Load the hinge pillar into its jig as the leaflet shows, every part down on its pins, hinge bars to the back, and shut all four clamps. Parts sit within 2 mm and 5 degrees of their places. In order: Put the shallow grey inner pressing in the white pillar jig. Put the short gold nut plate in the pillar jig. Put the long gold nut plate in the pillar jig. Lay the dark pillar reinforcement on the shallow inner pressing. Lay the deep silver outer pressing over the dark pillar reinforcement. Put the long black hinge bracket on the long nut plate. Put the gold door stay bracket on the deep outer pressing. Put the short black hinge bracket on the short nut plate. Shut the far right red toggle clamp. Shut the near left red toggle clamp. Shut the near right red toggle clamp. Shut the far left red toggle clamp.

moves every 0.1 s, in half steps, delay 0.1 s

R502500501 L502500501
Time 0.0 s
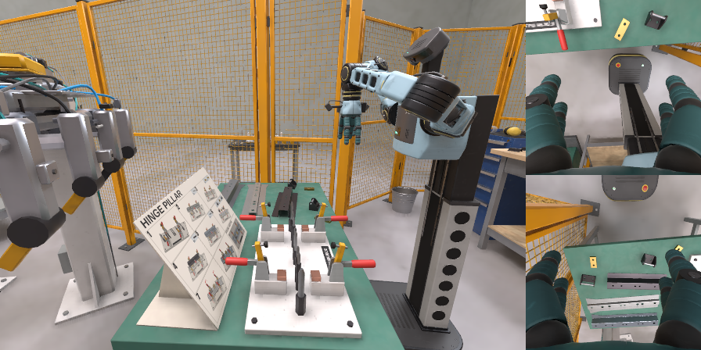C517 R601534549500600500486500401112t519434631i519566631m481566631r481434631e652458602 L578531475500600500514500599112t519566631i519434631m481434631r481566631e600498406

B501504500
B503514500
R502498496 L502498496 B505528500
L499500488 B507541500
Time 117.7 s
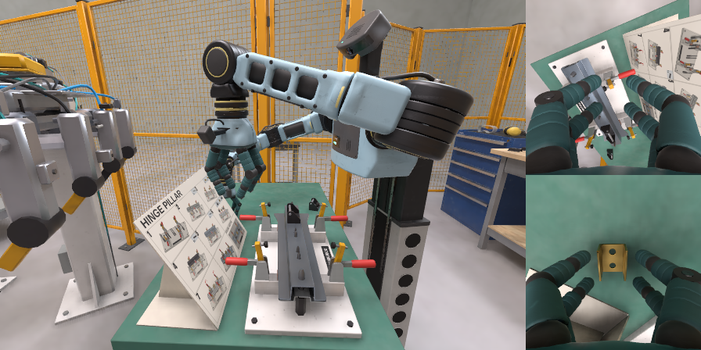C517 R460611485501600500587499550048t518467631i519532631m481532632r481468631e512537538 L485537366500600501409500542026t519522631i519479631m481479631r481521631e554505339

R502514501t500512500i500488500m500487500r500512500
Rt500512500i500488500r500512500
R502502501t500503499i500494499m500494498r500506499
Rt500512495i500479492m500479491r500520492
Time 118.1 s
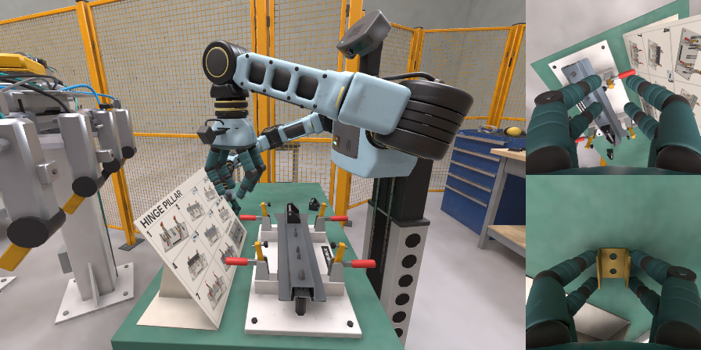C517 R460614485501600500587499550033t518476631i519525632m481524632r481475632e512538538 L486537366500600501409500542026t519522631i519479631m481479631r481521631e554505339

Rt500525489i500462480m500462479r500537480
Rt500532484i500454470m500454470r500546470
hold
R502496501
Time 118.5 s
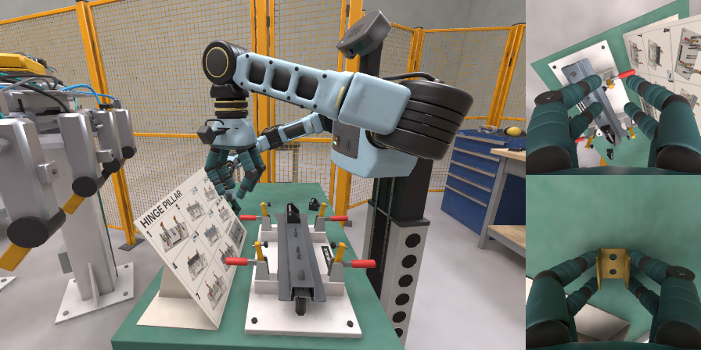C517 R460614485501600500587499550029t518478630i519523631m481522631r481477630e512538538 L485537366500600501409500542026t519522631i519479631m481479631r481521631e554505339

R504482502
R504462502
R504438502
R504418500500502500500
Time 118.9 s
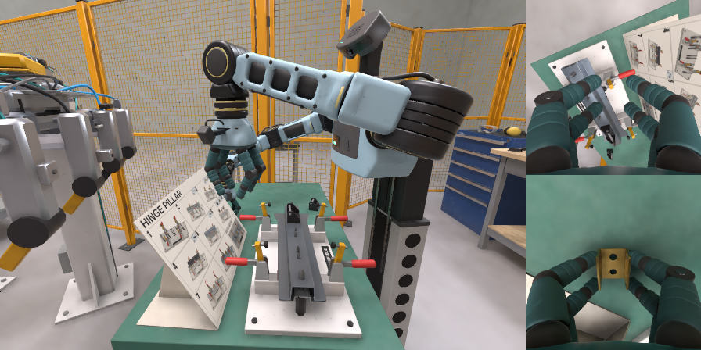C517 R460611485501600500587500550029t518478630i519523631m481522631r481477630e512536539 L485537366500600501409500542026t519522631i519479631m481479631r481521631e554505339

R507396499500506500500
R511380496500510500500
R513370496500514500500
R518366491500516500500
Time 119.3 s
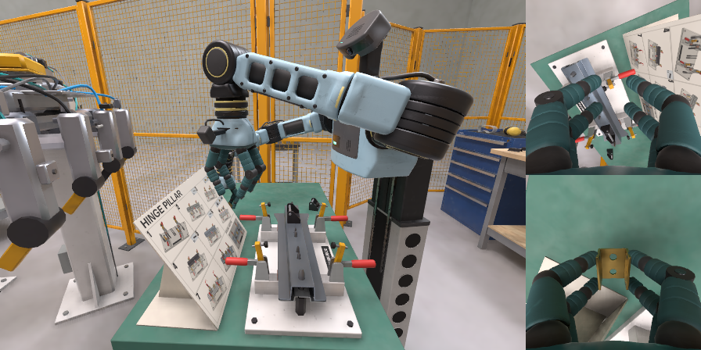C517 R461595485500600500588500547029t518478630i519523631m481522631r481477630e511530543 L485537366500600501409500542026t519522631i519479631m481479631r481521631e554505339

R523366489501522498500
R529366488501528498500
R538368483501536498500
R545374478501544498500
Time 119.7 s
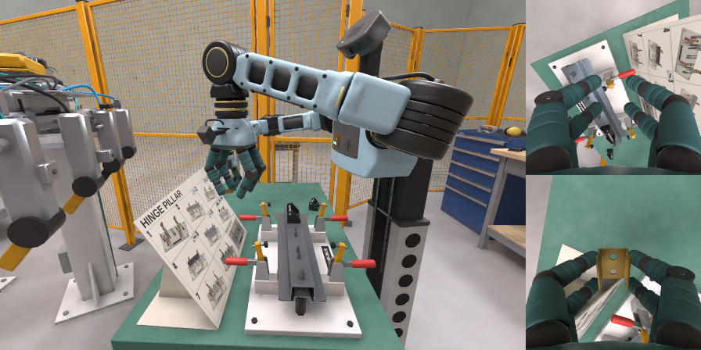C517 R465571482499600500594501533029t518478630i519523631m481522631r481477630e511522544 L485537366500600501409500542026t519522631i519479631m481479631r481521631e554505339

R553392475501552498500
R556412472501556498500
R550440476499550497500
R541464480499540497500
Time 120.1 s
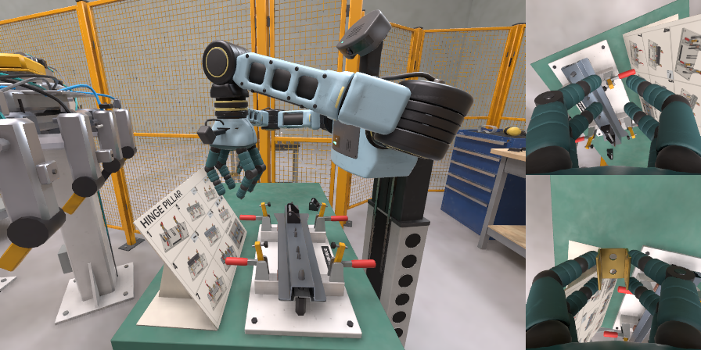C517 R473556478499600500600501505029t518478630i519523631m481522631r481477630e510517544 L486537366500600501409500542026t519522631i519479631m481479631r481521631e554505339

R526484488499526497500
hold
hold
hold
